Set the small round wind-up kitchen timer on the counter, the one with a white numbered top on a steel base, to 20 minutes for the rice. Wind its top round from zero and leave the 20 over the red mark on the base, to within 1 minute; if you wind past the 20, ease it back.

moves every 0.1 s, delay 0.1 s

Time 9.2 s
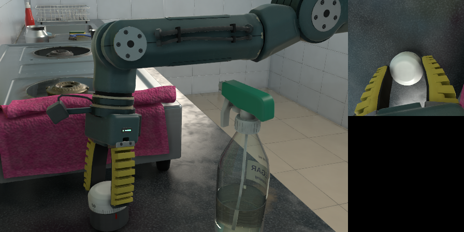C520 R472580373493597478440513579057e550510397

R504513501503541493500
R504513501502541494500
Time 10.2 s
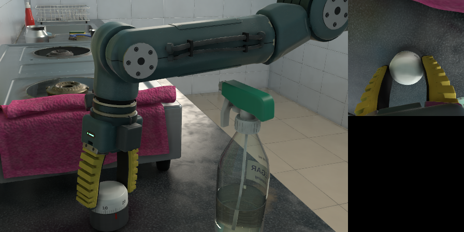C520 R472580373488599493575513565057e551510393

R503512500498533498500
R503511500499524499500
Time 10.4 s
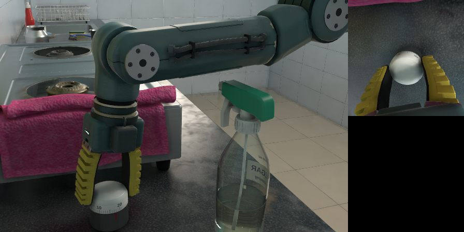C520 R472580373488599495590513542057e551509393

R503511500500514499500
hold
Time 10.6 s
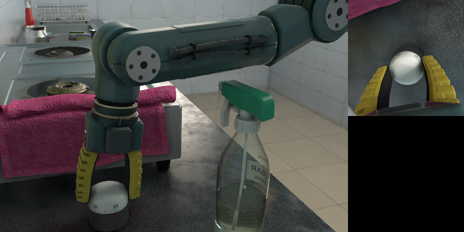C520 R472580373488599496595513528057e551509392

hold
R501506500
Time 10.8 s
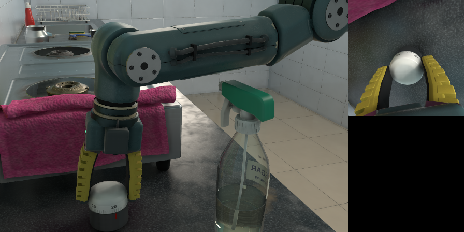C520 R472580373488599497596513526057e551509392

R500502499500500500525
R500501499
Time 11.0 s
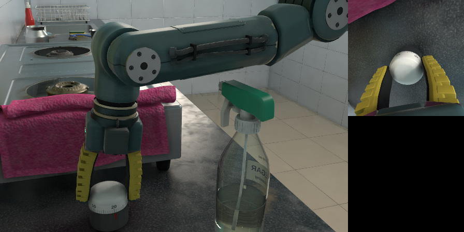C520 R472580373488599496596513526057e551509392

hold
hold
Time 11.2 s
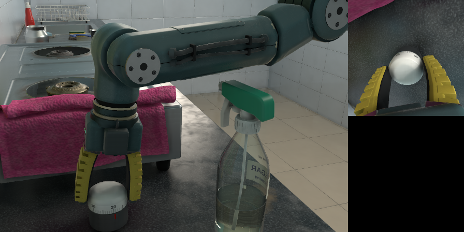C520 R472580373488599496596513526071e551509392

hold
hold
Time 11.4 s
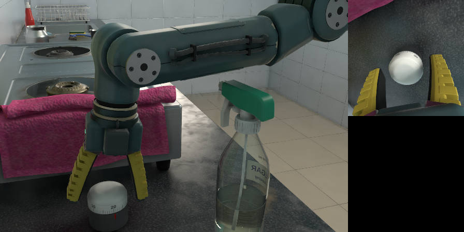C520 R472580373488599496596513526080e551509392

R500499500
R500490500
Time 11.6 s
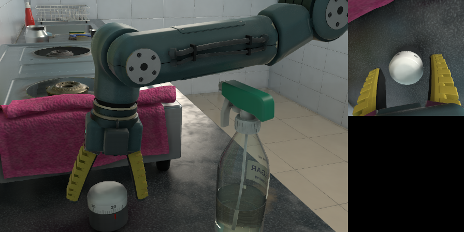C520 R472580373488599496596513526080e551509392

R501479501
R502468502
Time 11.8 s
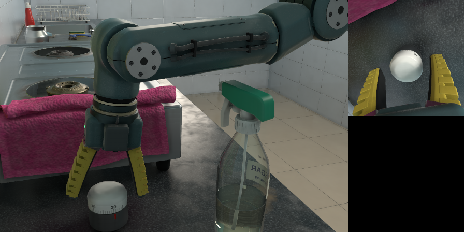C520 R472576373488599496596513526080e552509392

R505462505
R509459509
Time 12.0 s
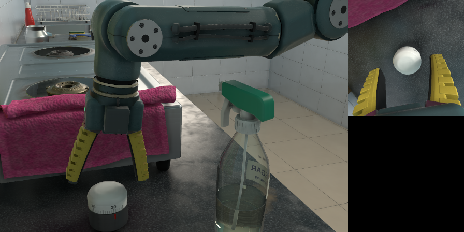C520 R473568374487599496596513526080e553508393

R513462512
R513469512
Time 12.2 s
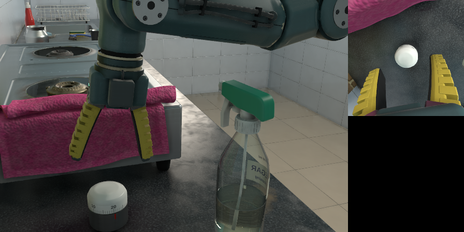C520 R476559376487599496596513526080e556509395

R510477510
R506487506
